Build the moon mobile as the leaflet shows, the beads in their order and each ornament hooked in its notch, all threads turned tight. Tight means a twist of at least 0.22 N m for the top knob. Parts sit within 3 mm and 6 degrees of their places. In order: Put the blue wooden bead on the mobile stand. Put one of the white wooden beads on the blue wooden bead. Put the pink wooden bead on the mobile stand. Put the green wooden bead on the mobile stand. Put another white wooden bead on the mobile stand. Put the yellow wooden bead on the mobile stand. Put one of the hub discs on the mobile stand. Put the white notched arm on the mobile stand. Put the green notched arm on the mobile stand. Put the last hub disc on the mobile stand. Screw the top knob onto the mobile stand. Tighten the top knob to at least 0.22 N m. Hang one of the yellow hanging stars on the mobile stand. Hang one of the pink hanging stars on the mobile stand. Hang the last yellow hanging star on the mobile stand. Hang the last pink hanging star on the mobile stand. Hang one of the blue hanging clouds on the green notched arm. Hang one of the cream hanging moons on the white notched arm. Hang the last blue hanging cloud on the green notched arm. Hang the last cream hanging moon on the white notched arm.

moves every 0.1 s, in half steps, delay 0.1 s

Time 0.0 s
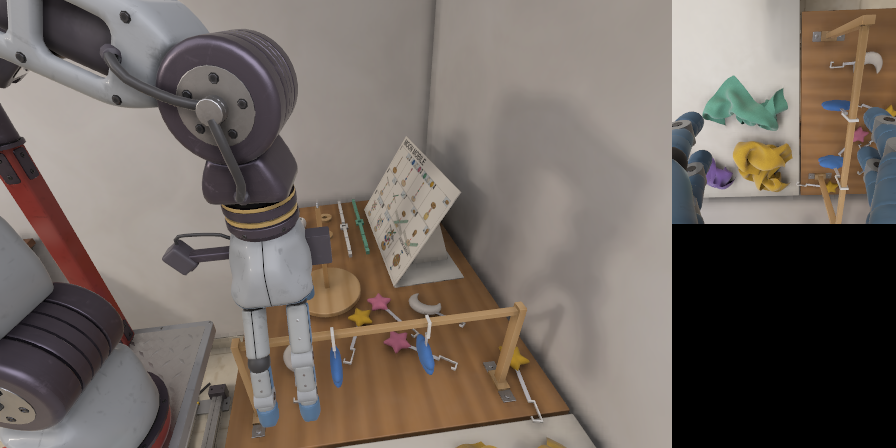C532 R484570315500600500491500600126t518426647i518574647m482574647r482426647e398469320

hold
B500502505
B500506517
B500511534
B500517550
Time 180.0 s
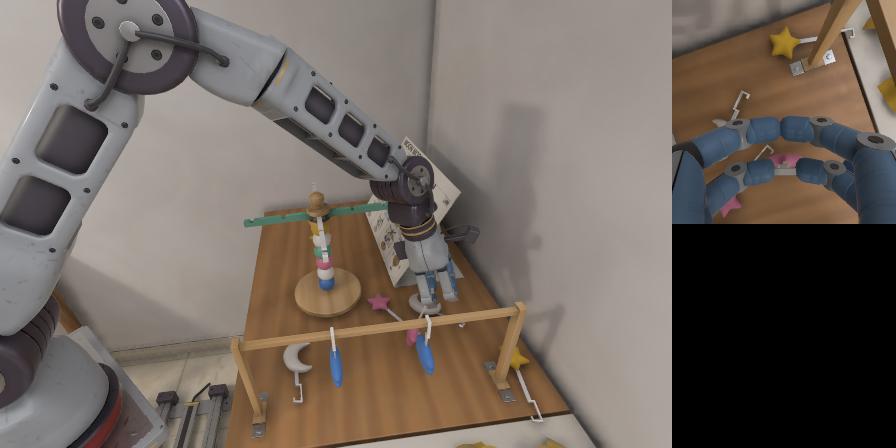C532 R544614373533594493479500402000t519491630i518504631m482516630r482485631e454497350

hold
hold
hold
hold
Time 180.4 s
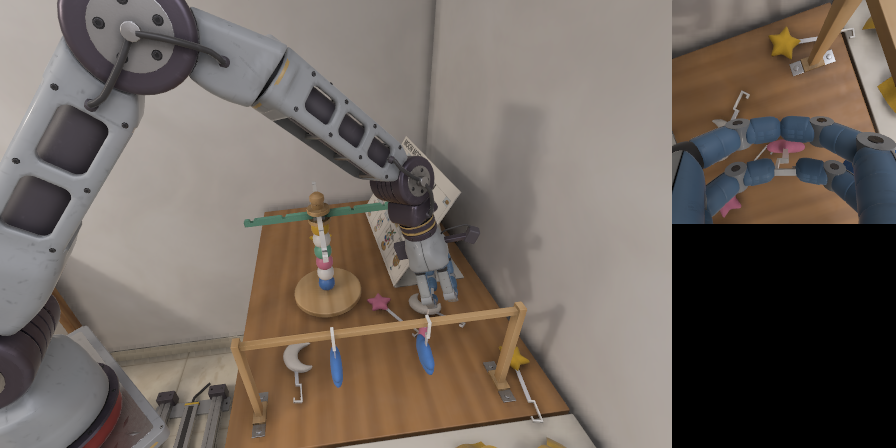C532 R544614373533594493479500402000t519491630i518504631m482516630r482485631e454497350

hold
hold
hold
hold
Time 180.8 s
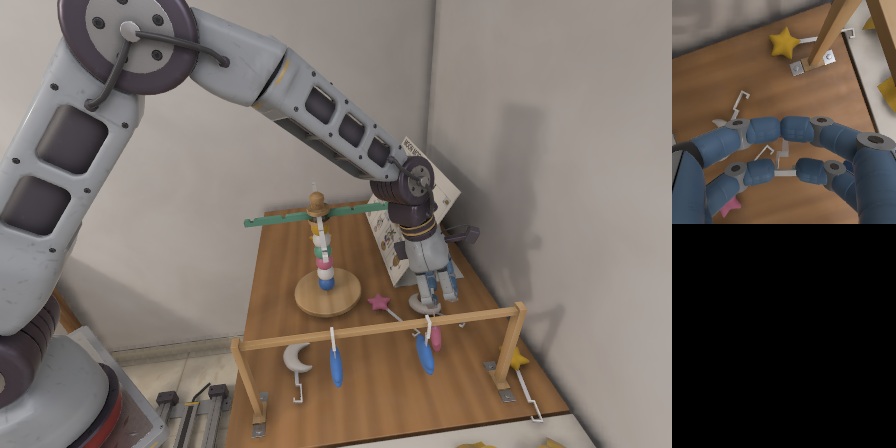C532 R544614373533594493479500402000t519491630i518504631m482516630r482485631e454497350

hold
hold
hold
hold
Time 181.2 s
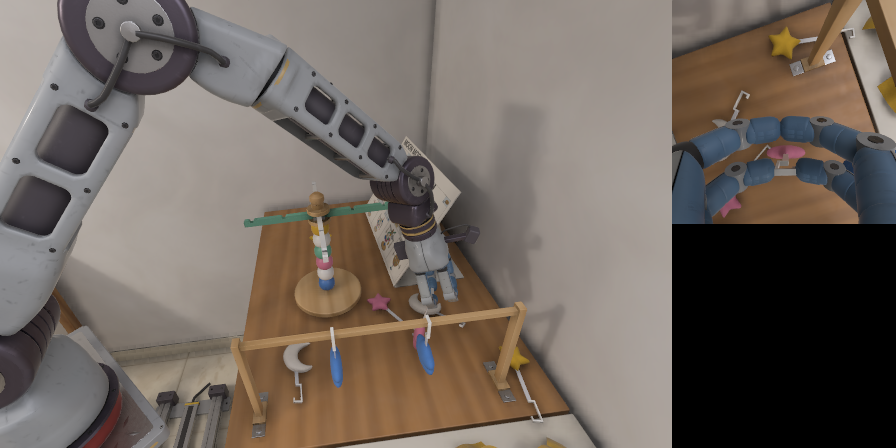C532 R544614373533594493479500402000t519491630i518504631m482516630r482485631e454497350

hold
hold
hold
hold
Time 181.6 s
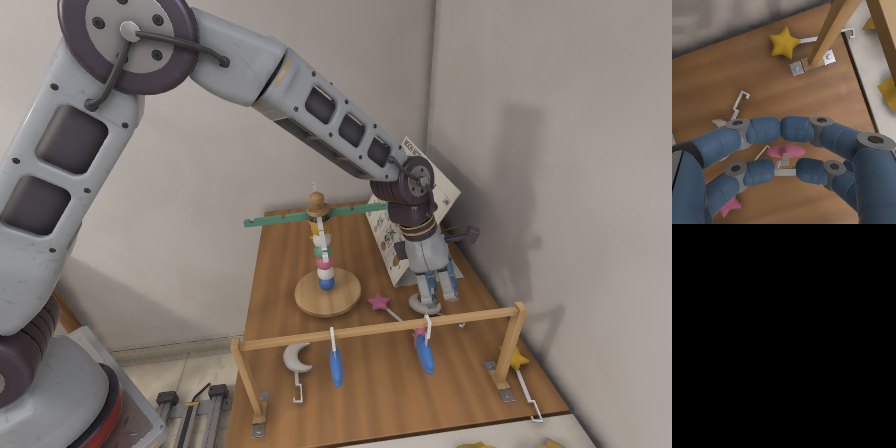C532 R544614373533594493479500402000t519491630i518504631m482516630r482485631e454497350

hold
hold
hold
hold
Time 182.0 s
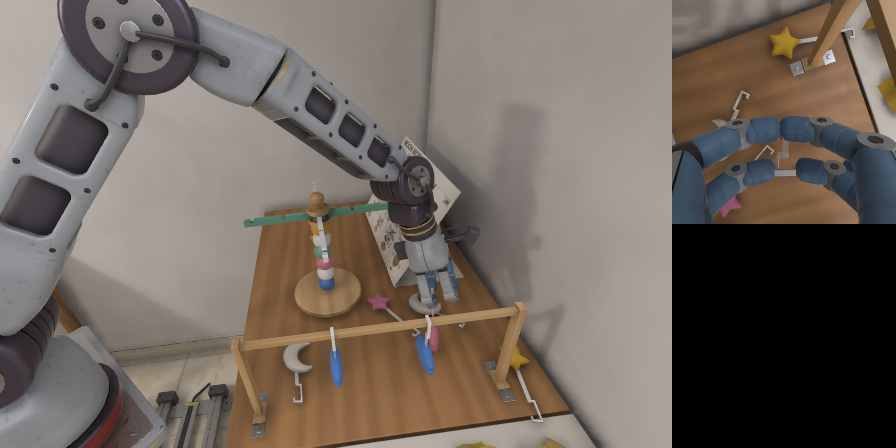C532 R544614373533594493479500402000t519491630i518504631m482516630r482485631e454497350

hold
hold
hold
hold
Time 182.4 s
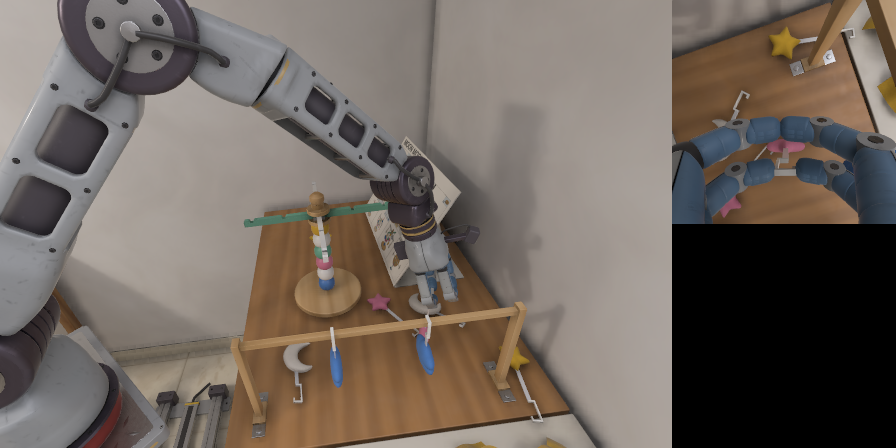C532 R544614373533594493479500402000t519491630i518504631m482516630r482485631e454497350

R497486507500498498500
R492468518t500503499i500496498m500497499r500503499
R484442532500496498500
R478422541500496498500
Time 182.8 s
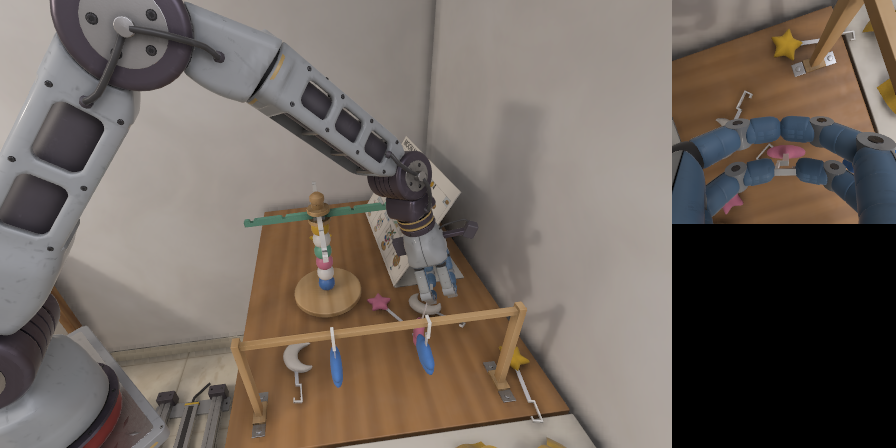C532 R544611374534594493479500402000t519491630i518504631m482516630r482485630e452495351

R473402547497496497500t500502499m500497499
R472396549497496497500
R470396549497494497500
R470398549498494498500
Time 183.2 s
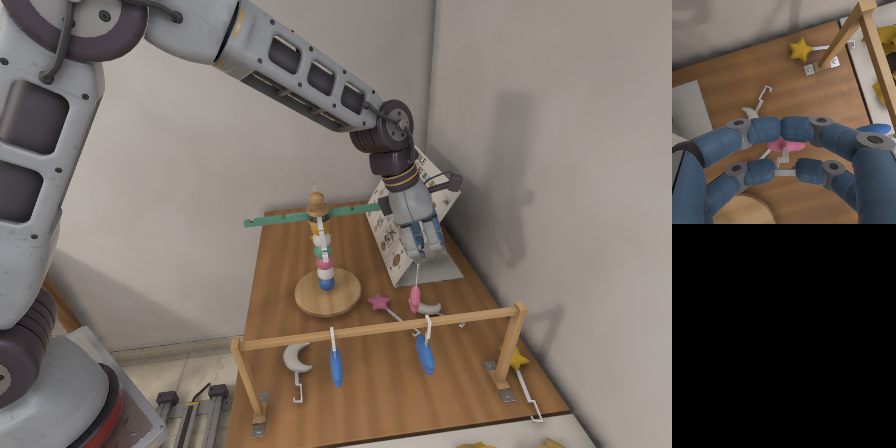C532 R538589385537593493483499401000t519492631i518504631m482515630r482485630e439486352

R471398553498496498500t500501499i500497498
R471400557498496498500
R471404564500494500500
R470410570502494502500
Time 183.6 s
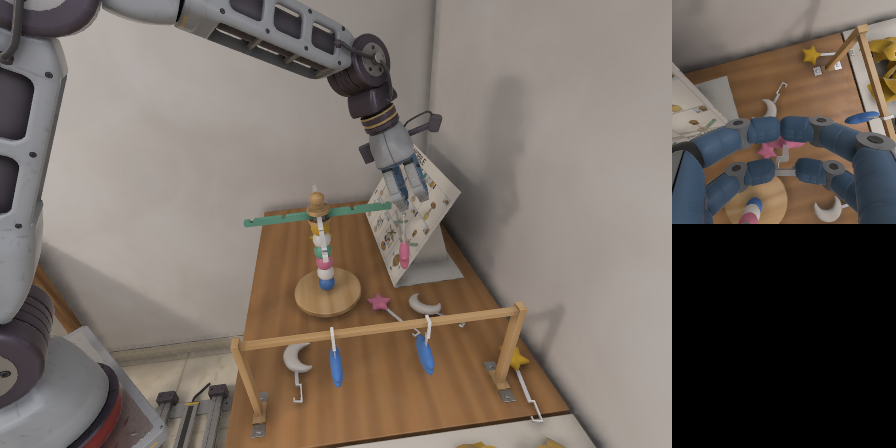C532 R532571395538592492486498401000t519491631i518504631m482515630r482485631e432483352

R470420580505494503500
R469430586507492503500
R467448595507490505500
R464468598509488504500i500498498
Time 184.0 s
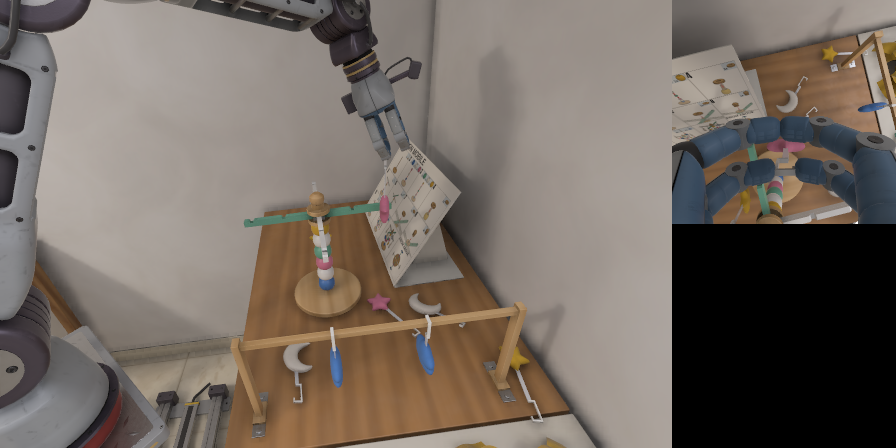C532 R526554411537593497491500400000t519491630i518504631m482515630r482485631e428482356

R461504596509486502500
R459532585507486496500
R461568566505486493500
R462590543502486489500
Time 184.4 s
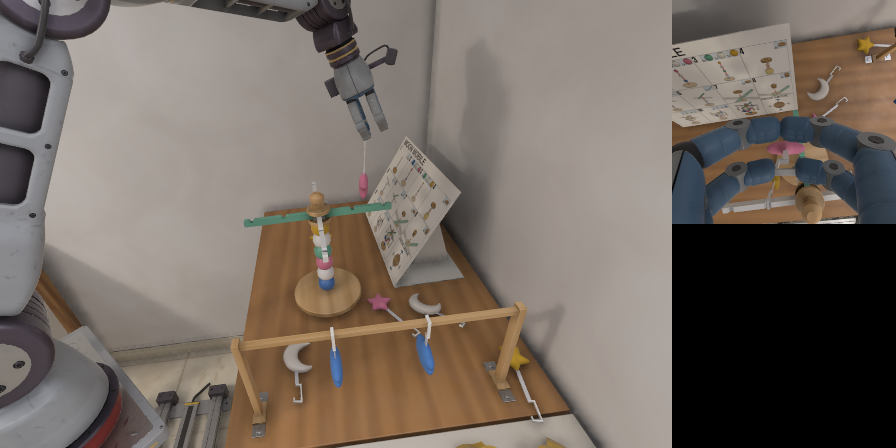C532 R518553431537593505500505400000t519491630i518504630m482515630r482485631e427484363

R467606519497486488500
R469610500495488487500
R477604480495490487500
R483590467495492487500
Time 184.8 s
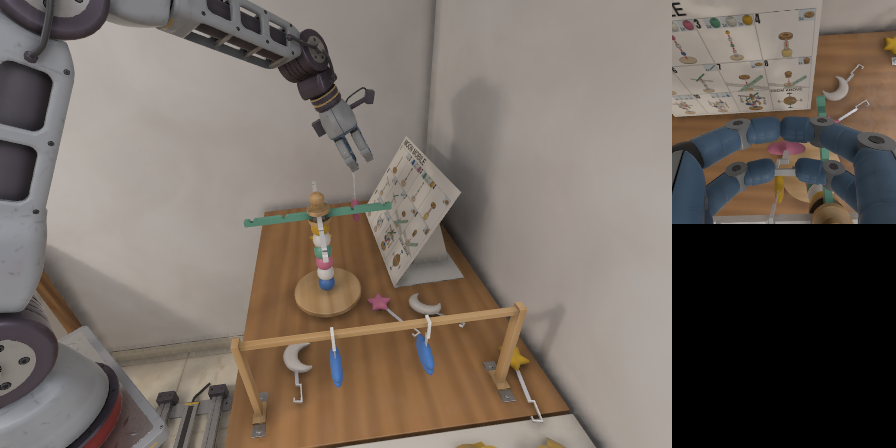C532 R511573436544590507510504401000t519492630i518504630m482515630r482485631e424484366

R490564463496494491500
R494540471
R499516484t500501499
hold
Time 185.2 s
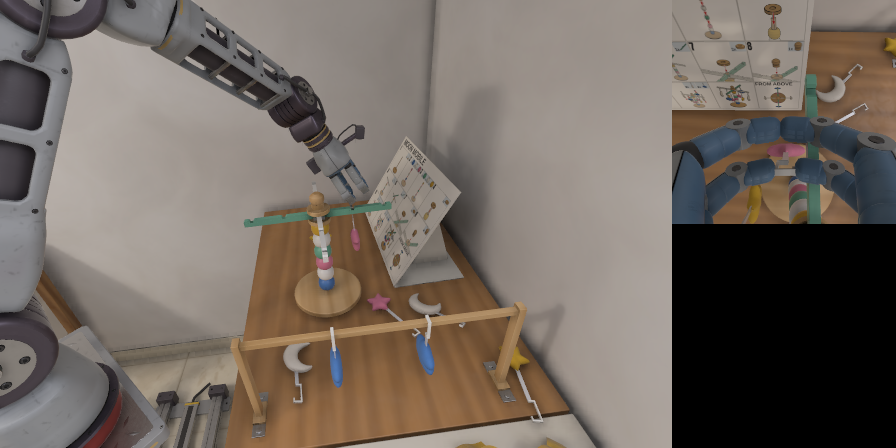C532 R509588429549587507514500401000t519492630i518504630m482515630r482485631e424484365

R500500500
hold
hold
hold
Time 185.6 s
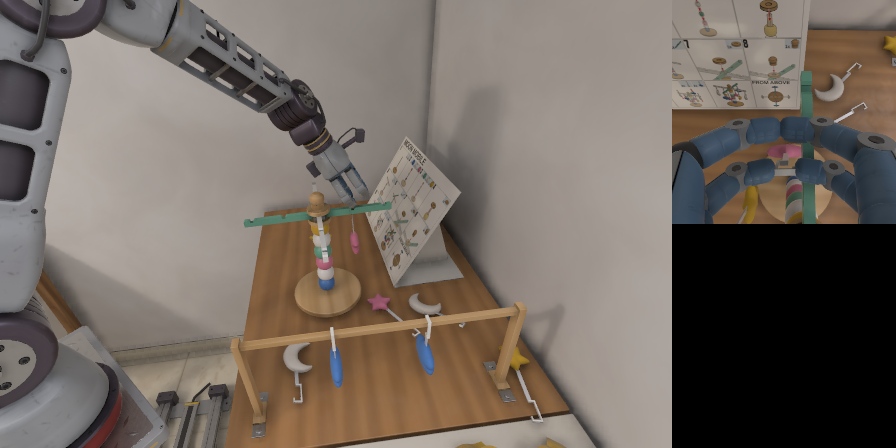C532 R509588429549587507514500401000t519491630i518504630m482515630r482485631e424484365

hold
hold
hold
hold
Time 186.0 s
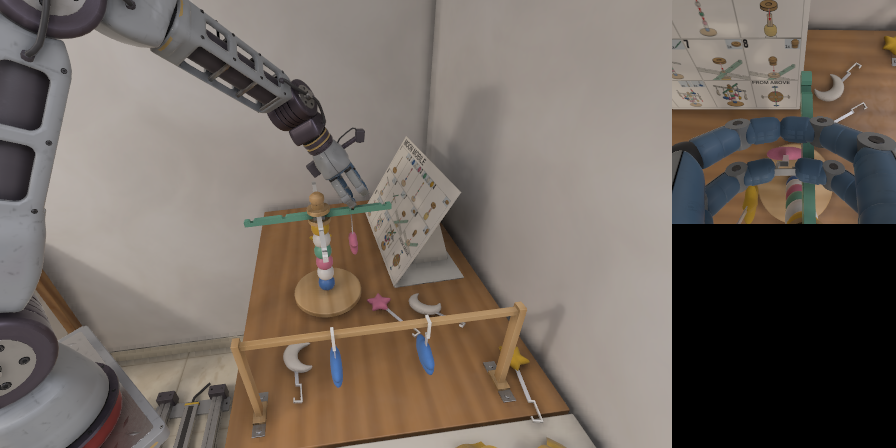C532 R509588429549587507514500401000t519491630i518504630m482515630r482485631e424484365

hold
R501500494498500498500
R503500487
R504502481498500498500
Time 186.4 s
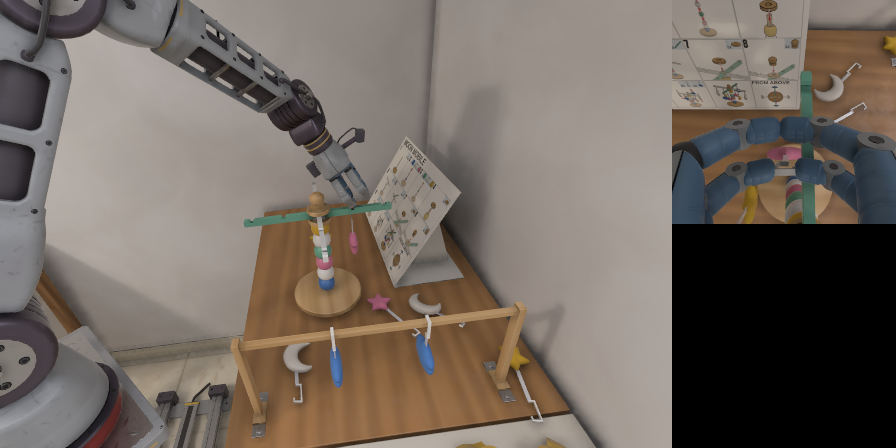C532 R509588428549587507514500401000t519491630i518504630m482515630r482485631e424484365

R504504479498502498500
R503508483
R501512487
R501516494
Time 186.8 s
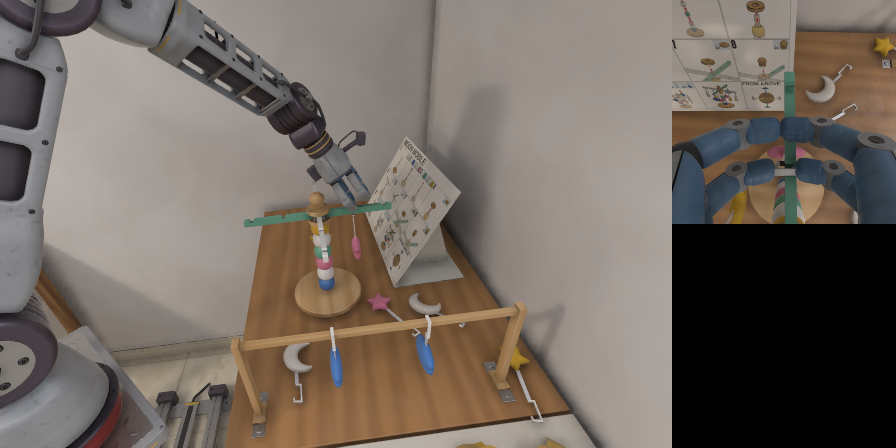C532 R510589424550586505514498401000t519491630i518504630m482515630r482485631e424483364

R500516498
R500516500
R500512500
Rt500497500i500503500m500500499r500500499
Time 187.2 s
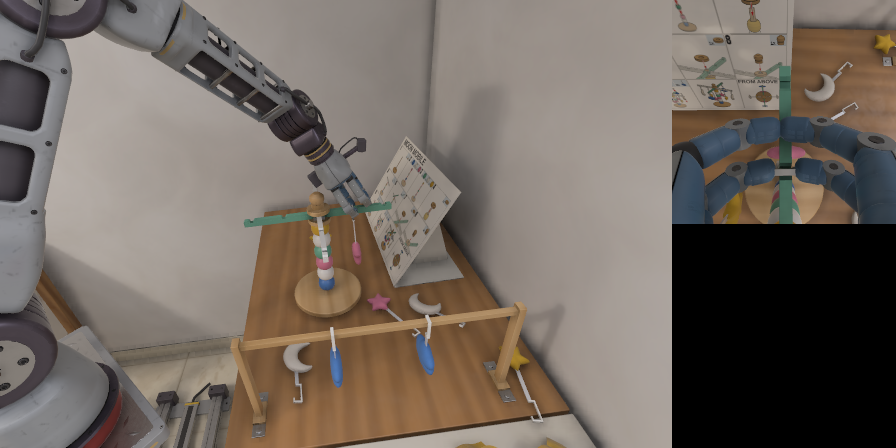C532 R510593424550586505514498401000t519491630i518504630m482515630r482485631e425484365

R500502500t500491501i500512501m500504500r500496500
Rt500487501i500517500m500506500r500493500
Rt500489501i500515501m500506501r500493501
Rt500494500i500509500
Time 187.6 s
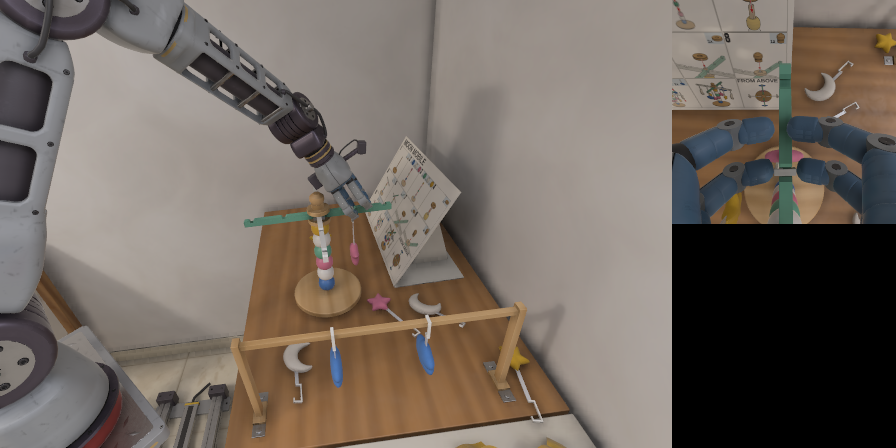C532 R510593424550586505514498401014t519483631i518513631m482518630r482482630e425484365

Rr500498500
hold
hold
Rt500501500
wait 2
R496492499
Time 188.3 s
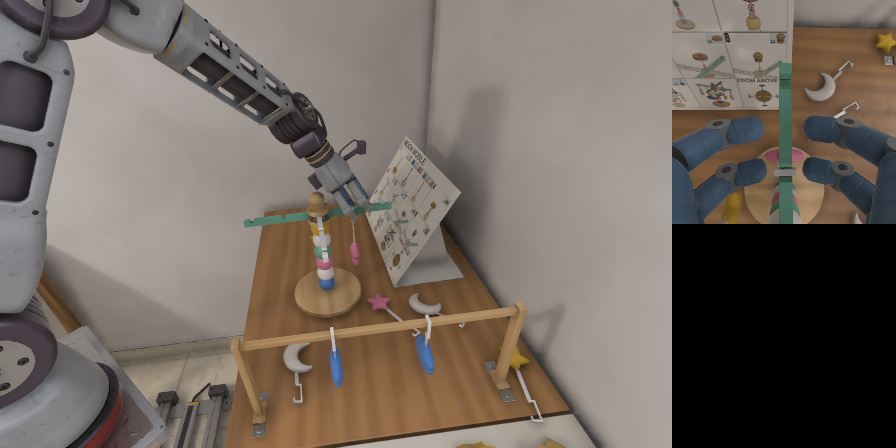C532 R510593424550586505514498401028t519478631i518522631m482522631r482478631e425484365

R492482493500498500500
R495468477498494502500
R505462456499492504500
R521466428500488508500
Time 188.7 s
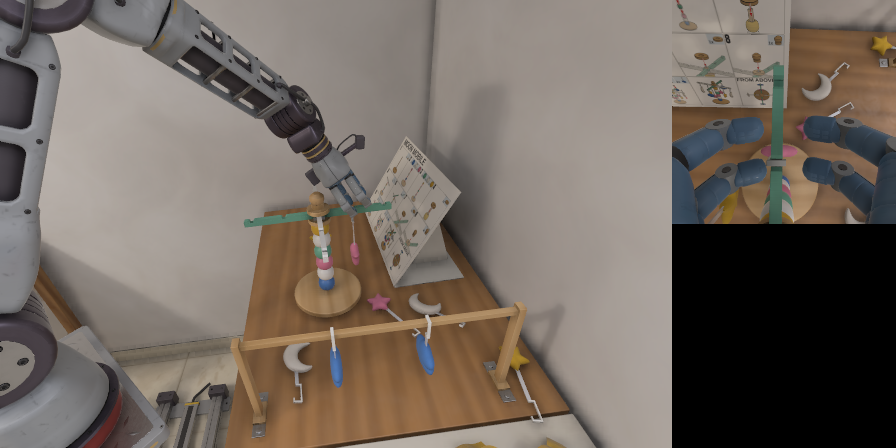C532 R509589420549587506516497401028t519478631i518522631m482522631r482478631e423482362

R539480406500486510500
R557494392500486510500
R562506388500486510500
R563512384500484508500
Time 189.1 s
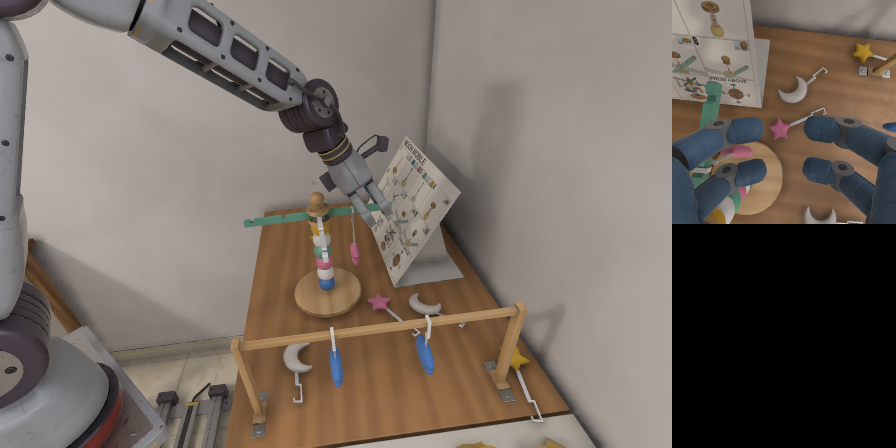C532 R517585401543590511526499403028t519478631i518522631m482522631r482478631e424479351

R559516383502482508500
R554518380502480508500
R552518378502478508500
R545520378503474505500
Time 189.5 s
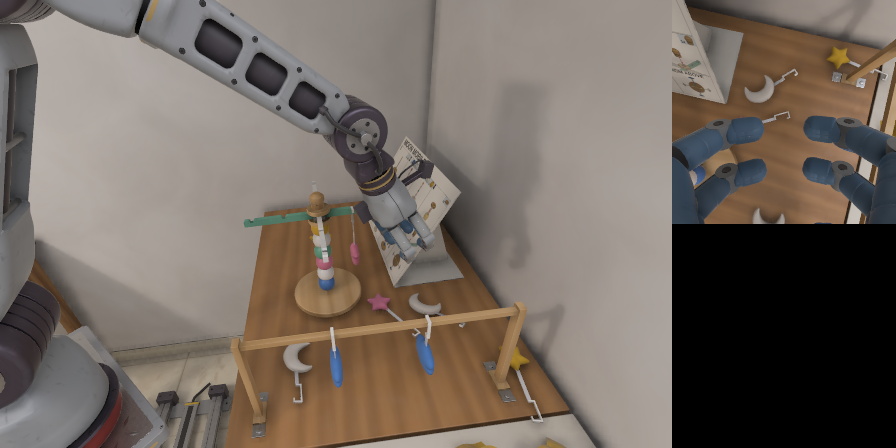C532 R529589377535592517538503407028t519478631i518522631m482522631r482478631e431480341

R543524378503472505500
R541530379503468505500
R544538382503464503500
R551548393504458501500
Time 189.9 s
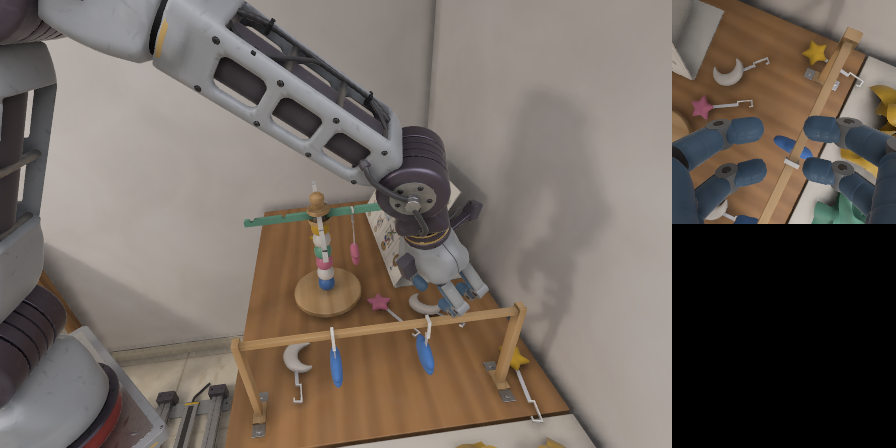C532 R538594352526593526556507418028t519478631i518522631m482522631r482478631e441484330

R558562410504454499500
R569576432503452495500
R576586455503452493500
R583596478502454491500
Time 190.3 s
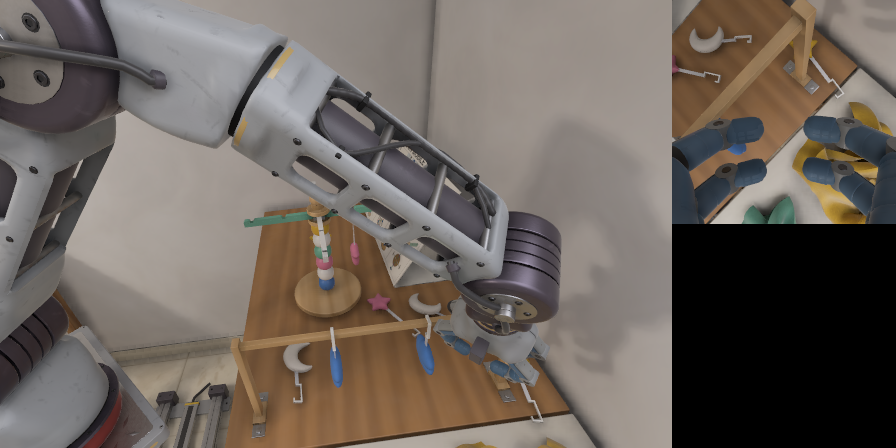C532 R551608335517592536580509440028t519478631i518522631m482522631r482478631e458496319

R585598496500456492500
R582600509500460490500
R577602516502462489500
R565602519504466491500
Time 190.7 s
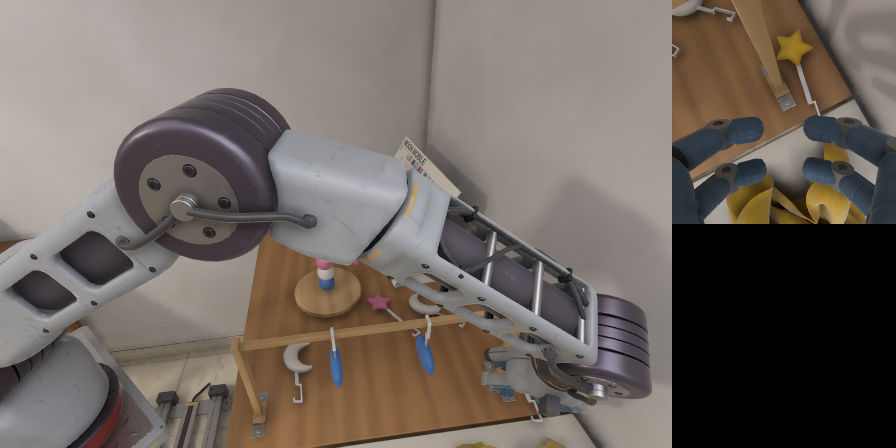C532 R568628334510590541595504468028t519478631i518522631m482522631r482478631e478521316

R555596519502468491500
R538574514503476493500
R522550509503484495500
R509524502
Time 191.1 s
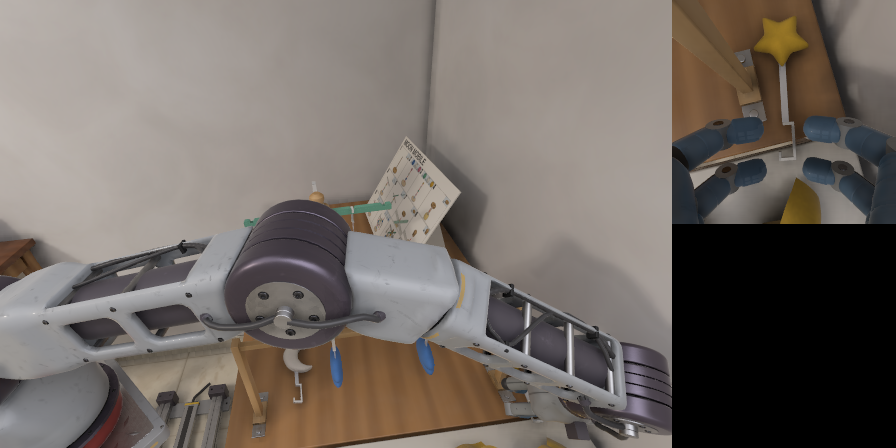C532 R578646338505589545599501489028t519478631i518522631m482522631r482478631e489547316

hold
hold
hold
R500504502
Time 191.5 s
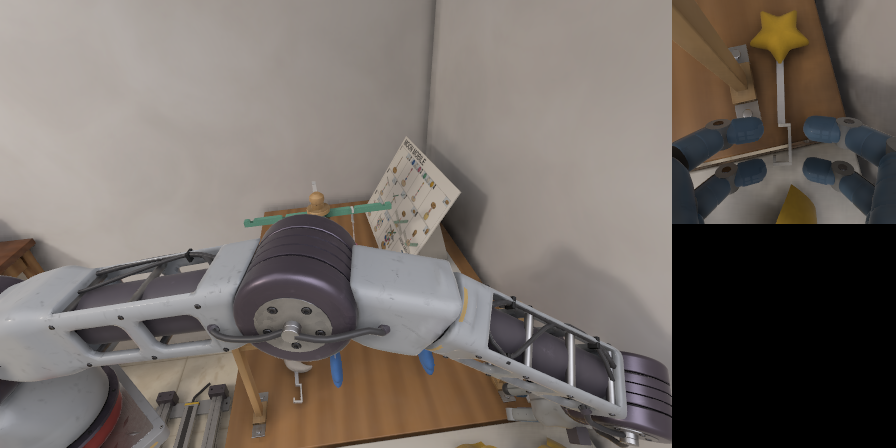C532 R578648338505589546600500490028t519478631i518522631m482522631r482478631e490551316

R499510504
R497518507
R497520507498500500500t500502500i500498500m500498500r500502500
R499520504t500505500i500495500m500495500r500505500
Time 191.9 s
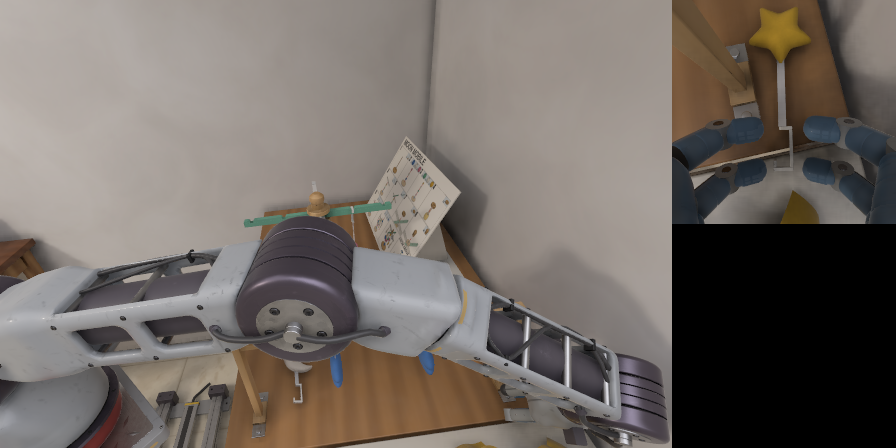C532 R578651339505589545600500490028t519479631i518522631m482522631r482478631e491553317

R500514502m500495500
R500508498t500504500i500495500m500495500r500505500
Ri500495500m500495500r500505500
Rt500502500i500495500m500495500r500505500
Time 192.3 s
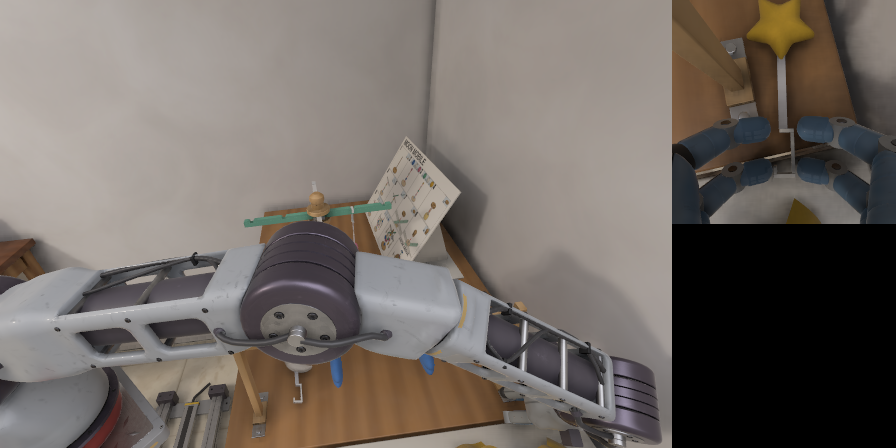C532 R578653339505589545600500490018t519484631i518517631m482517631r482483630e491554317

Rt500503500i500495500m500495500r500505500
Rt500504500i500495500m500500499r500499500
Rt500504500i500495500
Rt500504500i500495500
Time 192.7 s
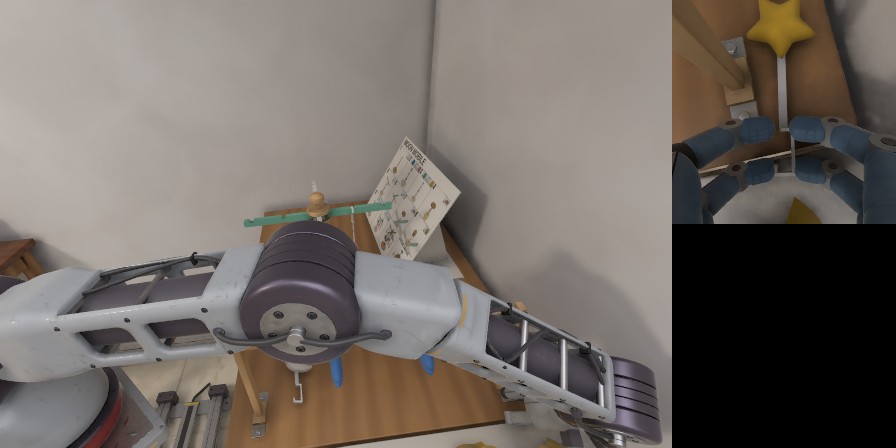C532 R578653339505589545600500490007t519488631i518510631m482516631r482485631e491554317

Rt500504500i500495500
Rt500504500i500495500
Rt500504499
Rt500504499
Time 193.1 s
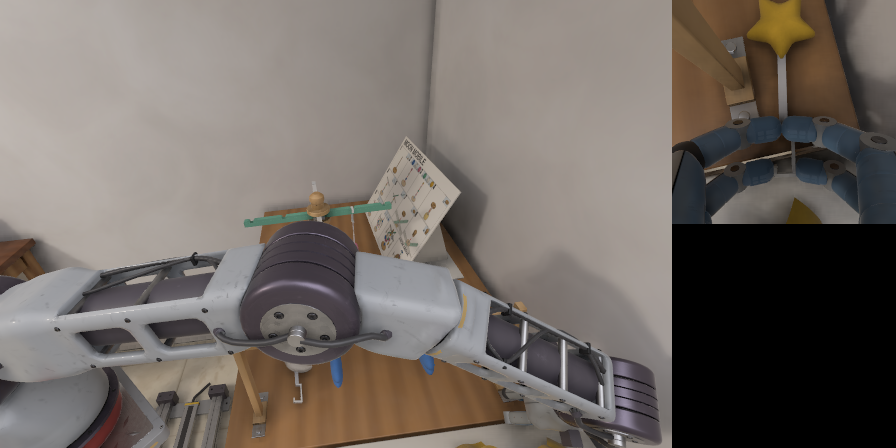C532 R578653339505589545600500490000t519492631i518506631m482516630r482484630e491554317

Rt500499499r500501500
Rt500499499i500498499m500499500
Ri500498498
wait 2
R500492500
R500482500
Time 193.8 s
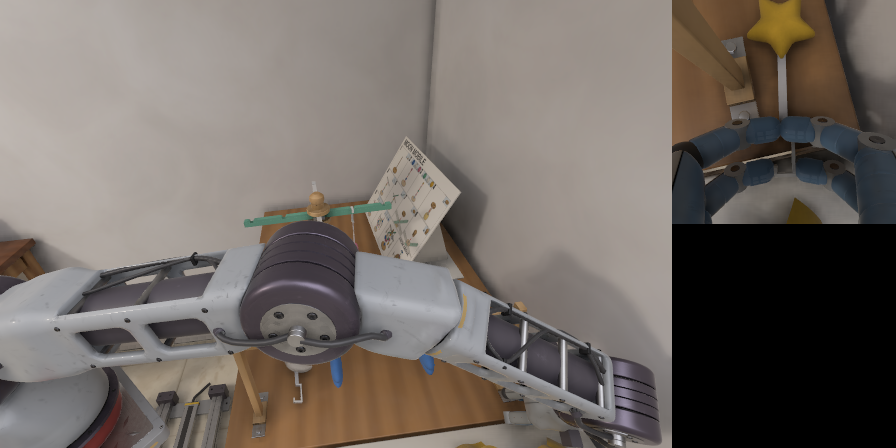C532 R578653339505589545600500490000t519491630i518505630m482516630r482484630e491554317

R500462500502500500500
R500444500
R500424500502500500500
R500414500504500499500
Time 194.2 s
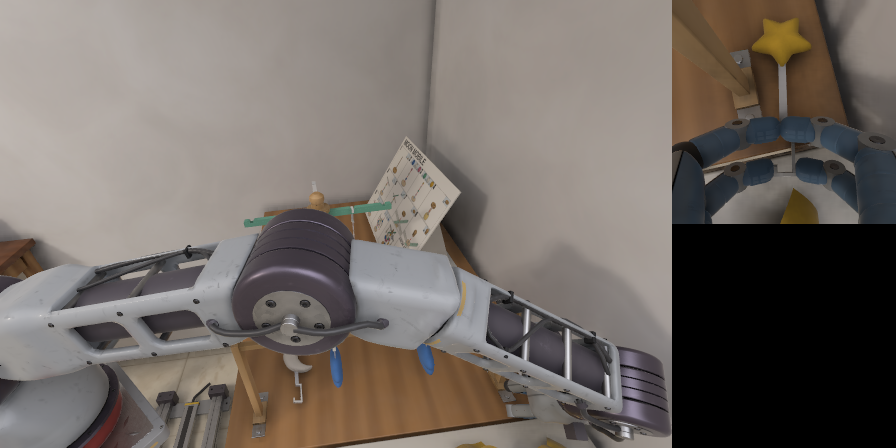C532 R578645339505589545599500490000t519491630i518505630m482516631r482484631e490549317

R500408500
R500408500504500501500
R500412502504498501500
R500420500504500499500
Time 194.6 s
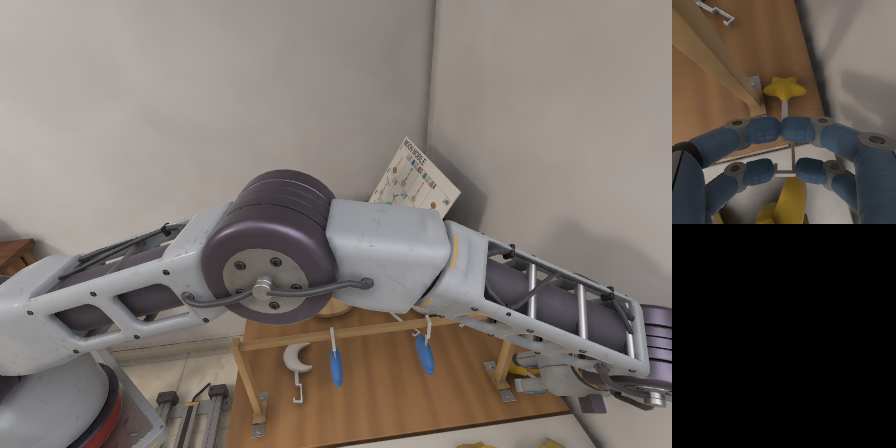C532 R578627339505588547599499490000t519491630i518505630m482516631r482484631e486538316

R500442500504500499500
R500462500
R502484500
R500490500
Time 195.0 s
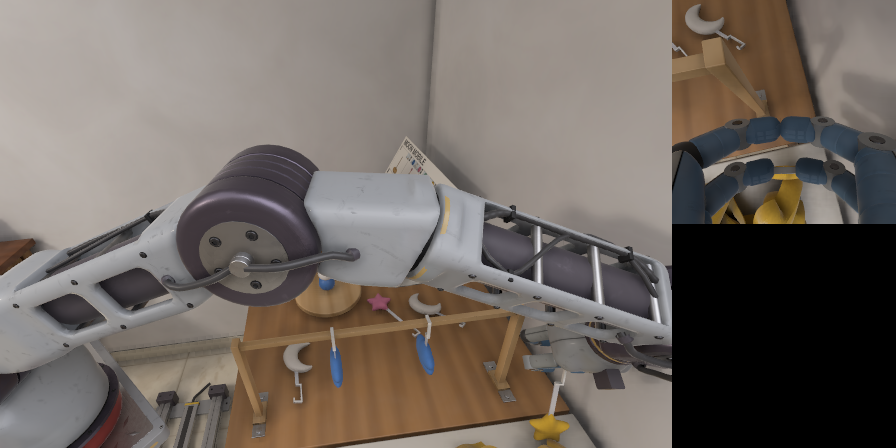C532 R578614339505587550599499490000t519491630i518505630m482516631r482484631e484533316

hold
hold
hold
hold
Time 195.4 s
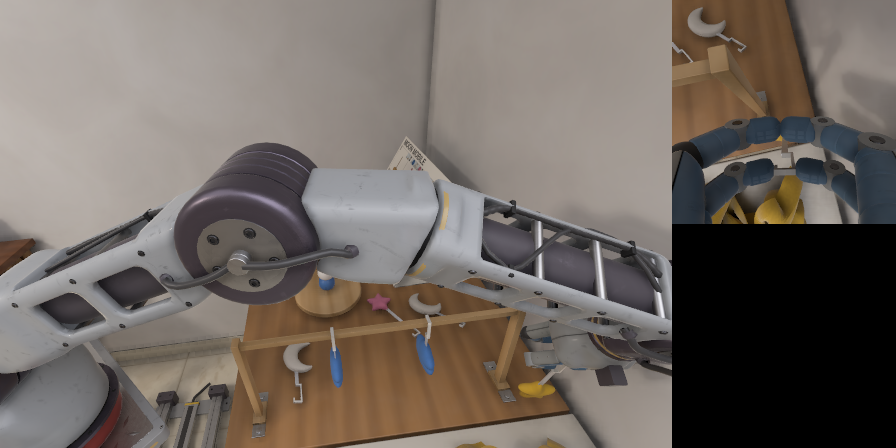C532 R578613339505587550600499490000t519491630i518505630m482516631r482484631e484533316

hold
hold
hold
hold
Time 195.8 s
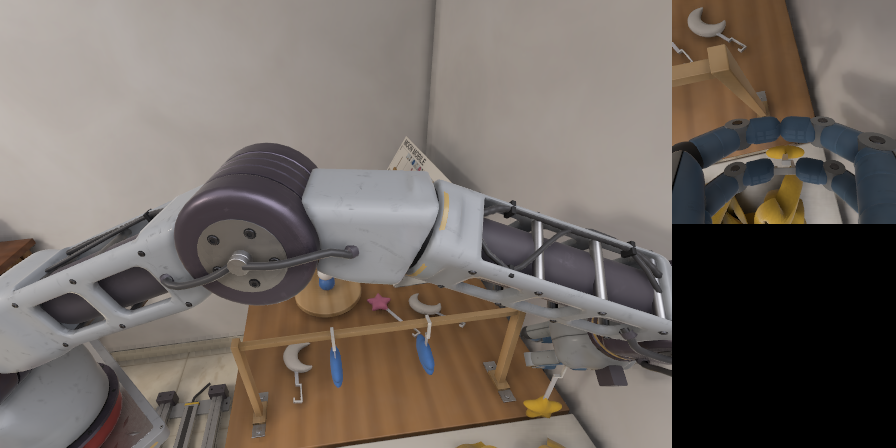C532 R578613339505587550600499490000t519491630i518505630m482516631r482484631e484533316

hold
hold
hold
hold
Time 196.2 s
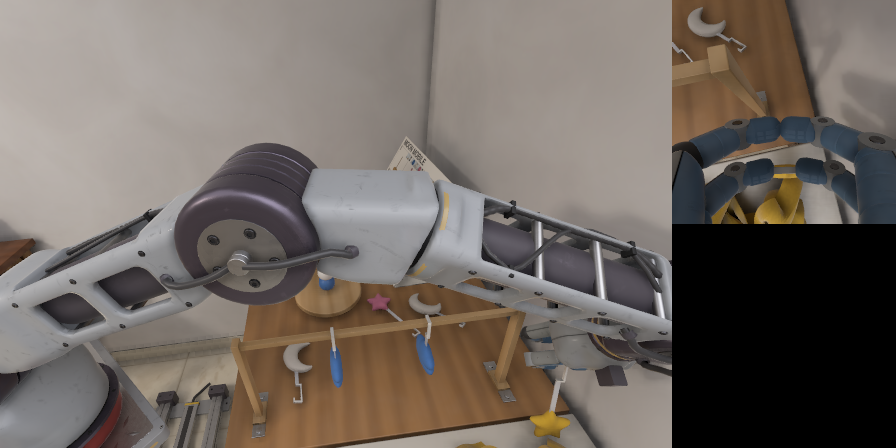C532 R578613339505587550600499490000t519491630i518505630m482516631r482484631e484533316

hold
hold
hold
hold
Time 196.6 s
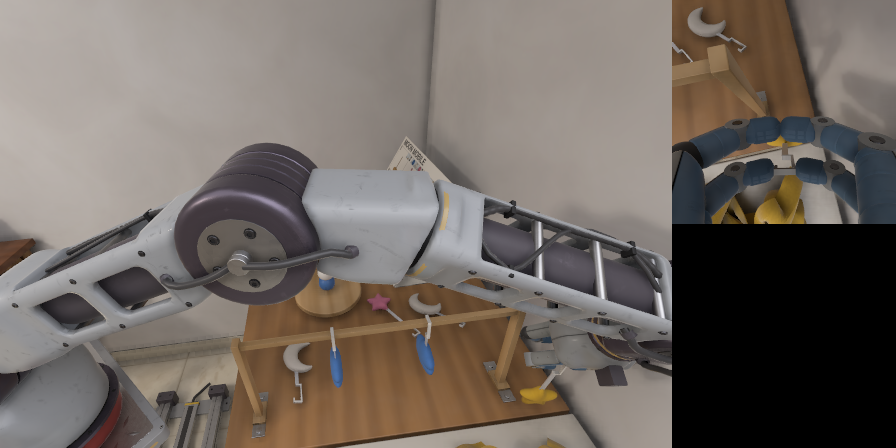C532 R578613339505587550600499490000t519491630i518505630m482516631r482484631e484533316

hold
hold
hold
hold
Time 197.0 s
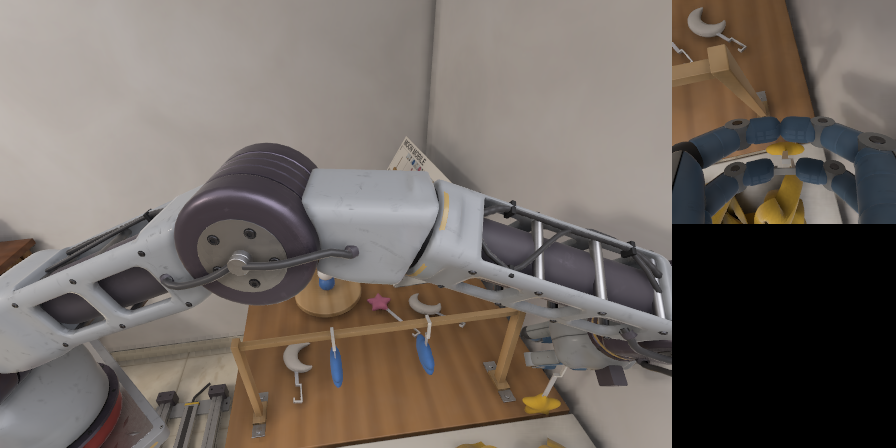C532 R578613339505587550600499490000t519491630i518505630m482516631r482484631e484533316

hold
hold
hold
hold
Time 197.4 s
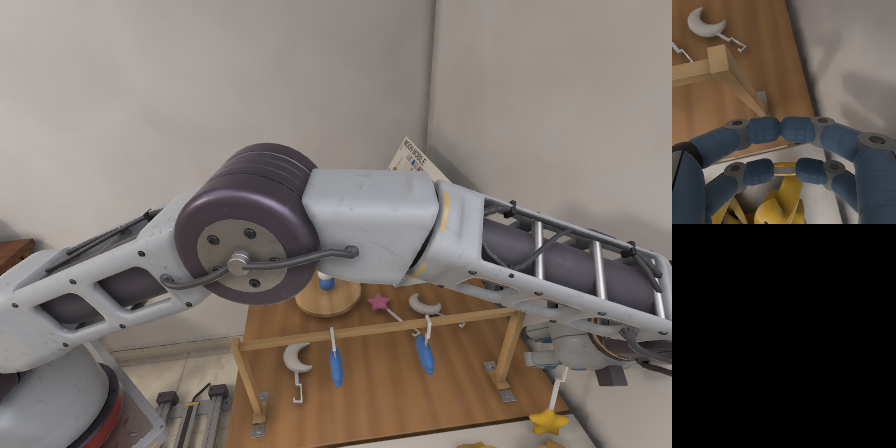C532 R578613339505587550600499490000t519491630i518505630m482516631r482484631e484533316

hold
hold
hold
hold
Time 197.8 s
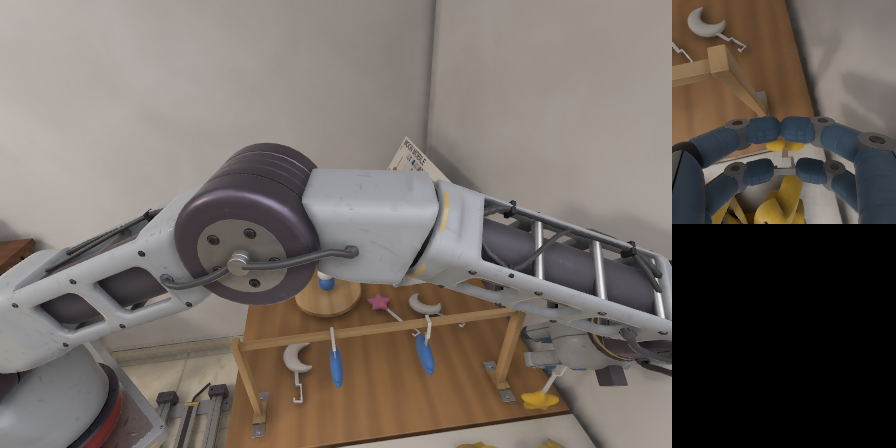C532 R578613339505587550600499490000t519491630i518505630m482516631r482484631e484533316

R498498500
R493486495t500503499i500496498m500496498r500504498
R483468489498498500500t500503498i500495497m500495497r500505497
R466440485494498499500t500502499i500497499m500497499r500503499
